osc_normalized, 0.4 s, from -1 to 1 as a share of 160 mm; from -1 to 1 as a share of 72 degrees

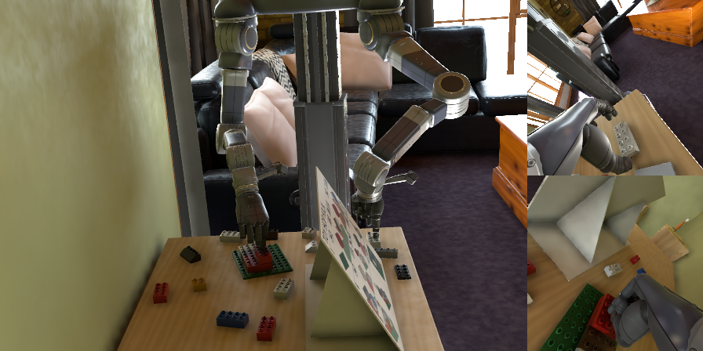R 510 -77 60, 2 0 -100, 91 42 1, 0, tips 21 44 80, 18 46 124, 6 44 75, -10 40 66, -23 38 60. L 350 195 46, -1 -1 -100, 99 16 -1, 76, tips 15 -1 124, 24 -92 125, 7 -92 125, -10 -40 66, -22 -39 60. Base. Camera 2009 310 777, -92 -22 -32, -21 97 -8

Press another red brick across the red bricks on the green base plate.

[0.003, -0.003, -0.089, 0.000, 0.000, 0.000, 1.00, 0.000, 0.000, 0.000, 0.002, 0.007, 0.002, 0.000, 0.000, 0.000, 0.000, 0.000, 0.000, 0.000, 0.000, 0.000, -0.002, 0.001, 0.001, 0.000, 0.000, 0.000, -0.59, 0.000, 0.000, 0.000, 0.000, 0.000, 0.000, 0.000, 0.000, 0.000, 0.000, 0.000, 0.000, 0.000, 0.000, 0.000, 0.000, 0.000, 0.000]
